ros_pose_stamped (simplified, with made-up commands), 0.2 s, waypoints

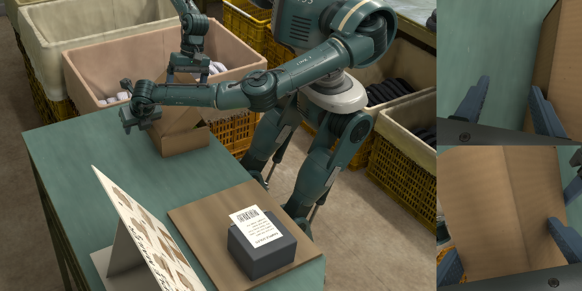R 399 -106 129, 27 15 -95, 96 -9 26, 95. L 557 -106 61, -4 -50 -86, -100 7 0, 50. Base. Camera 972 1055 966, -40 -67 -62, -87 50 2
right_pose: {position: {x: 0.3990, y: -0.1062, z: 0.1295}, orientation: {x: 0.722, y: 0.675, z: 0.149, w: 0.039}}
right_gripper: {position: 0.0946}
left_pose: {position: {x: 0.5572, y: -0.1060, z: 0.0605}, orientation: {x: 0.658, y: -0.706, z: 0.178, w: 0.193}}
left_gripper: {position: 0.0498}
base: {forward: 0.0000, left: 0.0000, turn_left: 0.000}

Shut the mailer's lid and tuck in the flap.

right_pose: {position: {x: 0.4143, y: -0.1097, z: 0.1084}, orientation: {x: 0.725, y: 0.668, z: 0.160, w: 0.053}}
right_gripper: {position: 0.0886}
left_pose: {position: {x: 0.5567, y: -0.1066, z: 0.0597}, orientation: {x: 0.657, y: -0.706, z: 0.177, w: 0.194}}
left_gripper: {position: 0.0500}
base: {forward: 0.0002, left: 0.0001, turn_left: 0.000}
